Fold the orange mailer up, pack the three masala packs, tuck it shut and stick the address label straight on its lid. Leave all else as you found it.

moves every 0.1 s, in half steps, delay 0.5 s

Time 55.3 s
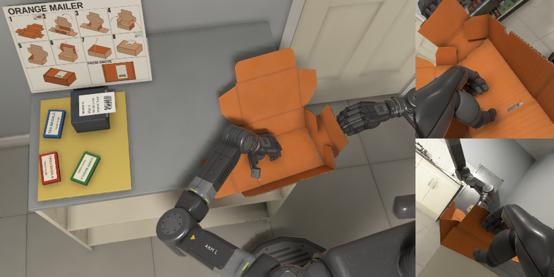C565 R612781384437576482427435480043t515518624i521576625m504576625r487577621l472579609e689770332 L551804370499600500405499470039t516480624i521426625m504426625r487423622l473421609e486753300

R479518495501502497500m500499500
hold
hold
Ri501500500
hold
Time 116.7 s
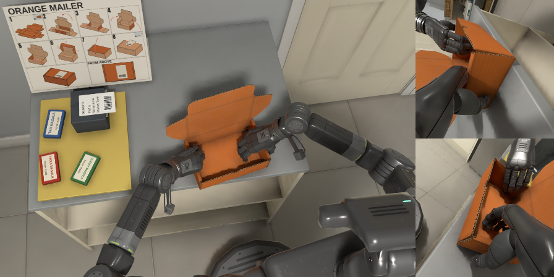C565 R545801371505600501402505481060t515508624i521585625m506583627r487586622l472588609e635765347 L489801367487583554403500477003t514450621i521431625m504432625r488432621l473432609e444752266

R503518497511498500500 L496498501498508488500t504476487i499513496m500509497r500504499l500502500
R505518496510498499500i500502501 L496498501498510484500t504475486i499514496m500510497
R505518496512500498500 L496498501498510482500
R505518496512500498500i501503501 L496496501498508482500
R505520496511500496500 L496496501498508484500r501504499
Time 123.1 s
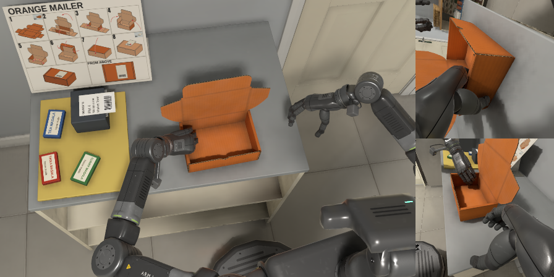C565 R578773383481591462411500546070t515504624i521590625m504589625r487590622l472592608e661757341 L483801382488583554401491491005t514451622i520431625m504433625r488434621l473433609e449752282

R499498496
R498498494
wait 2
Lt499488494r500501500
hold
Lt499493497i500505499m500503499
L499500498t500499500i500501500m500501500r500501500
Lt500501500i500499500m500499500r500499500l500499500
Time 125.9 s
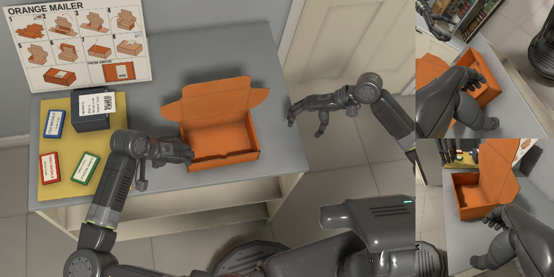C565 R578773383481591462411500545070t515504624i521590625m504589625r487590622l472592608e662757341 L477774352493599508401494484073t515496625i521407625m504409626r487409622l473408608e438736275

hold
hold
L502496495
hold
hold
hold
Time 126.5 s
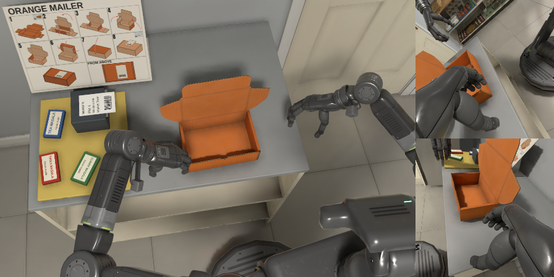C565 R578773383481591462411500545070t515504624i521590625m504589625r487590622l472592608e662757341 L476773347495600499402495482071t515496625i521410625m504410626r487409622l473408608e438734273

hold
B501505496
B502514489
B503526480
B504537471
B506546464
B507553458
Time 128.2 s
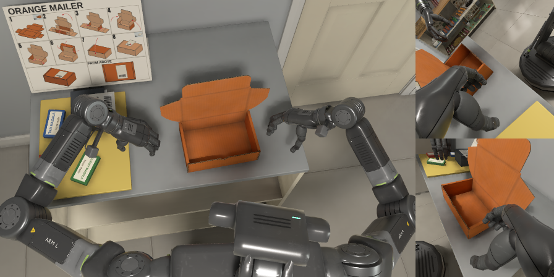C565 R557773372471591470428500569070t515504624i521590625m504589625r487590622l472592608e626757308 L450772367495600501401495512071t515496625i521410625m504410626r487409622l473408608e391734308

hold
hold
hold
L501498497
hold
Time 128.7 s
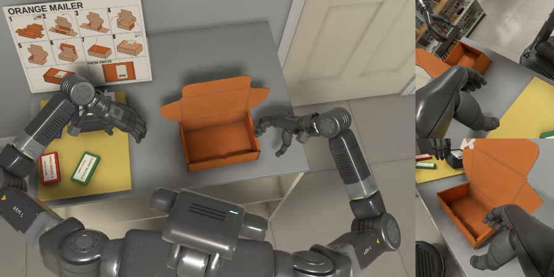C565 R549773370468591473435500576070t515504624i521590625m504589625r487590622l472592608e612757300 L442772376495600501403495522071t515496625i521410625m504410626r487409622l473408608e379734322

hold
hold
hold
hold
R522498507495510510500 L450500486499488498500
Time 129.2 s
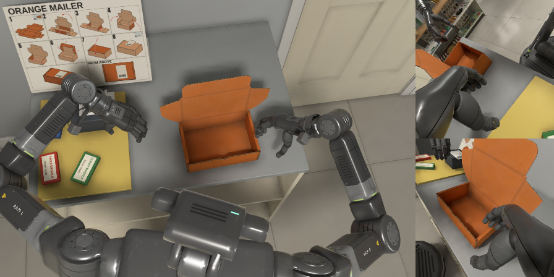C565 R550773370468591473436500577070t515504624i521590625m504589625r487590622l472592608e610757299 L443772376495600501403495522071t515496625i521410625m504410626r487409622l473408608e378734324

R541498515490518519500 L399504472499478498500
R556498520488526526500 L360506465499470496500
R554498519488526526500 L361506463499470496500
R554498521488526526500 L362508464497470497500
R555500523488524526500 L365508466497470499500
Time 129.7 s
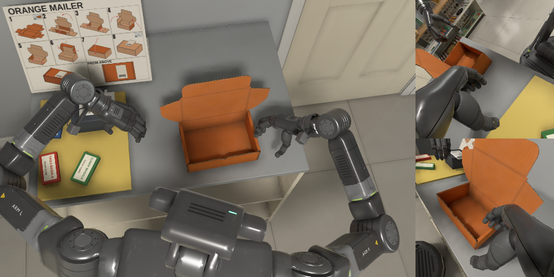C565 R549773370467591473436500577070t515504624i521590625m504589625r487590622l472592608e610757299 L442772376495600501403495522071t515496625i521410625m504410626r487409622l473408608e377734324

R555500523488524526500 L367506467497470497500
R554502521485526524500 L367508467497470497500
R554500521485526524500 L379526469497472499500
R552500520487524524500 L395540474497476499500
R534500513493516515500 L437532484500486500500
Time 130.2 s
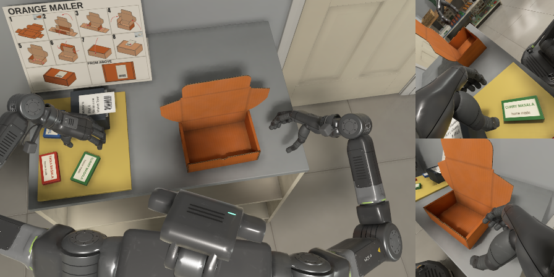C565 R562772376442577473455497589070t515504624i521590625m504589625r487590622l472592608e612758294 L407775367498600498400498496071t515496625i521410625m504410626r487409622l473408608e362719298

L472514493
hold
hold
R502498499
hold
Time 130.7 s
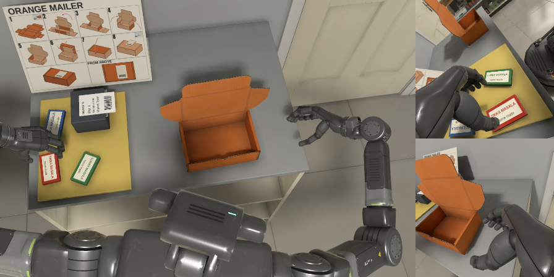C565 R573772381425563478472500596070t515504624i521590625m504589625r487590622l472592608e612758293 L382780361501600497403500476071t515496625i521410625m504410626r487409622l473408608e359707288

hold
R504498501 L503498501
L505498502
hold
hold
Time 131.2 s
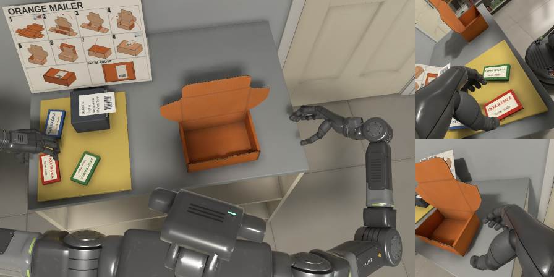C565 R573772381424562479474500596070t515504624i521590625m504589625r487590622l472592608e612759293 L380781360501600497403500475071t515496625i521410625m504410626r487409622l473408608e359706287

L500498500
hold
L499516498
L501548497
L501576497
L500586500
L500574500
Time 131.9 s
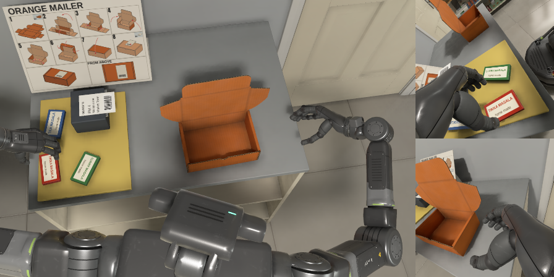C565 R574771381424562479474500596070t515504624i521590625m504589625r487590622l472592608e612758293 L380781360501600497403500475071t515496625i521410625m504410626r487409622l473408608e359707288

L500556500
L502530499500500500500
hold
L502500499
hold
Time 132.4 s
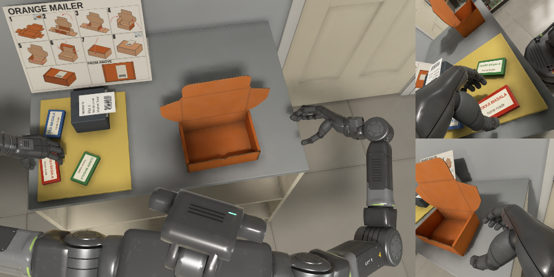C565 R574771381424562479474500596070t515504624i521590625m504589625r487590622l472592608e612758293 L380795360501600497403500475071t515496625i521410625m504410626r487409622l473408608e360714291

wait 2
Lt500499500i500503500m500503500r500502500l500502501
Lt500497500i500505500m500505500r500504500l500504501
Li500505500l500505501
Lt500497500i500505500m500505500r500504500l500503500
Lt500497500i500505500m500505500r500505500l499500499
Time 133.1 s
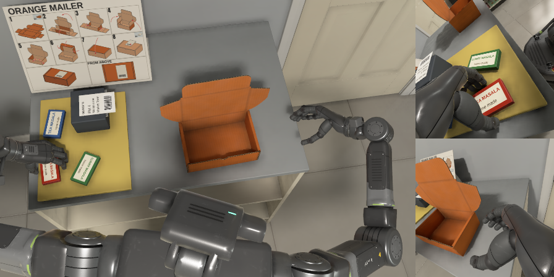C565 R574771381424562479474500596070t515504624i521590625m504589625r487590622l472592608e612758293 L380801360501600497403500475071t515496625i521410625m504410626r487409622l473408608e360717292

Lt500497500i500505500m500505500l499498499
Lt500497500i500505500m500505500r500505500l499497498
Lt500497500i500505500m500506500r500505500l499496498
Lt500496500i500505500m500506500r500505500l499495498
Lt500501500i500501500m500506500r500505500l499492498
Lt500496500i500501500m500501500r500506500
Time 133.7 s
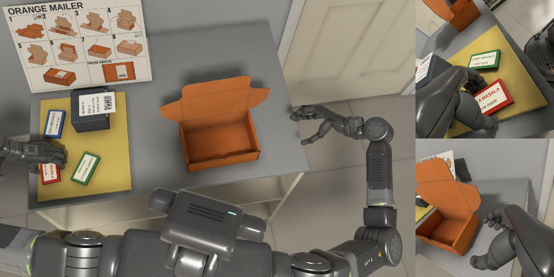C565 R574771381424562479474500596070t515504624i521590625m504589625r487590622l472592608e612758293 L380801360501600497403500475060t515492625i521417625m504417626r487415622l474417611e360717292

Lt500490499i500503499m500501499
Lt501483498i500507499m500501498r500502499
Lm500503498r500503499
Lt500484498i500509499m500505499
Lr500502500
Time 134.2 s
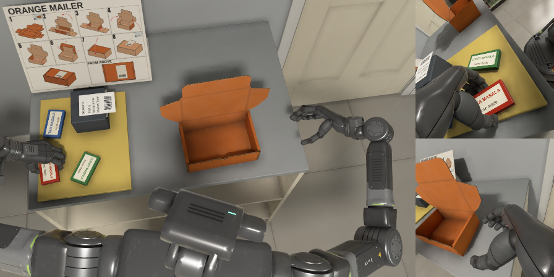C565 R574771381424562479474500596070t515504624i521590625m504589625r487590622l472592608e612758293 L380801360501600497403500475052t515491625i521423625m504423626r487422622l473416611e360717292

hold
Lm501505499
hold
hold
L502448499
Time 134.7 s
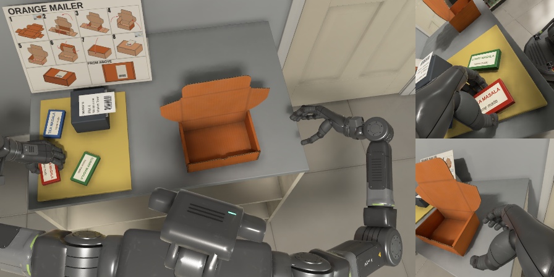C565 R574771381424562479474500596070t515504624i521590625m504589625r487590622l472592608e612758293 L380801360501600497403500475050t516488624i521423625m503423625r487424622l473410609e360717292

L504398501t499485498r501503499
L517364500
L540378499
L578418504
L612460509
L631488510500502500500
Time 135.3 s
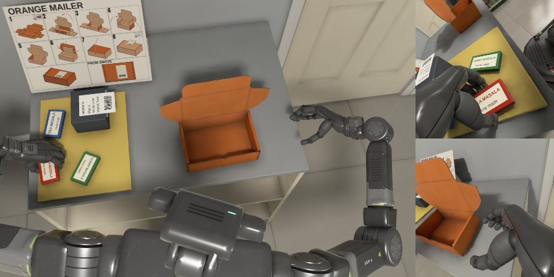C565 R574771381424562479474500596070t515504624i521590625m504589625r487590622l472592608e612758293 L380796360501600497403500475050t516489624i521423625m504423625r487424622l473410609e360716292

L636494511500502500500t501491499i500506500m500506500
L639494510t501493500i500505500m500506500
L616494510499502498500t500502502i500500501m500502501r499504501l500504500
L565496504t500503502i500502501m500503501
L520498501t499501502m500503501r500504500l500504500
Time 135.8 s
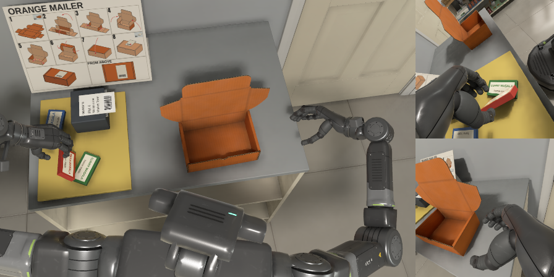C565 R574771381424562479474500596070t515504624i521590625m504589625r487590622l472592608e612758293 L396776361500600497403500475032t515476623i521431624m504428624r488426621l473410609e359706288

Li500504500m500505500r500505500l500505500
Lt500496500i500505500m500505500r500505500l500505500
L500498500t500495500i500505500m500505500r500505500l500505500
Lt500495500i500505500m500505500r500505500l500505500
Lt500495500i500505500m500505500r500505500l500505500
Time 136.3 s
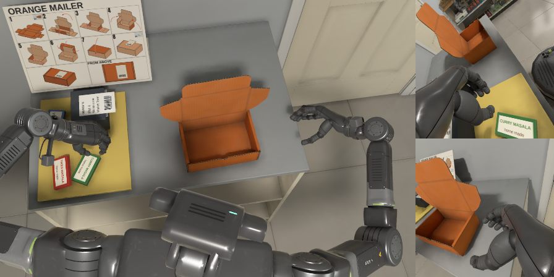C565 R574772381424562479474500596070t515504624i521590625m504589625r487590622l472592608e612758293 L421775364500600496403500477025t515474624i521435625m504433625r487430622l473414609e361718295

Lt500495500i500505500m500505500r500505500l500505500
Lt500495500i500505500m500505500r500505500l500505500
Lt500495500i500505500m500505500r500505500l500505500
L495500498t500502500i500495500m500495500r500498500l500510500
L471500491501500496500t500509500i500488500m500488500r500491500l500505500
